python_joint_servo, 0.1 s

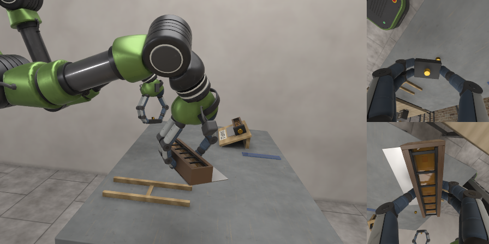R joints 8 47 64 -147 85 -28, 744 -230 192, -13 21 -97, -87 -50 0, 38, tips 0 -26 145, 12 29 146, -12 29 146. L joints 1 13 113 -14 -89 -142, 581 232 138, 10 -19 -98, 78 62 -5, 44, tips 0 30 145, 12 -31 146, -12 -31 147. Torso joints 657. Base. Camera 779 -742 408, -8 96 -27, 99 10 7
right.servo_j([0.145, 0.823, 1.123, -2.561, 1.483, -0.492])
right.gripper.move(0.038)
right.move_thumb(0.000, -0.026, 0.145)
right.move_index(0.012, 0.029, 0.146)
right.move_middle(-0.012, 0.029, 0.146)
left.servo_j([0.026, 0.223, 1.973, -0.239, -1.548, -2.484])
left.gripper.move(0.044)
left.move_thumb(0.000, 0.030, 0.145)
left.move_index(0.012, -0.031, 0.146)
left.move_middle(-0.012, -0.031, 0.147)
torso.move(0.657)
base.move(0.000, 0.000, 0.000)

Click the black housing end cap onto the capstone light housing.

right.servo_j([0.145, 0.823, 1.128, -2.561, 1.485, -0.490])
right.gripper.move(0.023)
right.move_thumb(0.000, 0.002, 0.134)
right.move_index(0.012, 0.005, 0.139)
right.move_middle(-0.012, 0.005, 0.139)
left.servo_j([-0.010, 0.220, 2.015, -0.030, -1.479, -2.372])
left.gripper.move(0.030)
left.move_thumb(0.000, 0.000, 0.133)
left.move_index(0.012, -0.005, 0.139)
left.move_middle(-0.012, -0.006, 0.139)
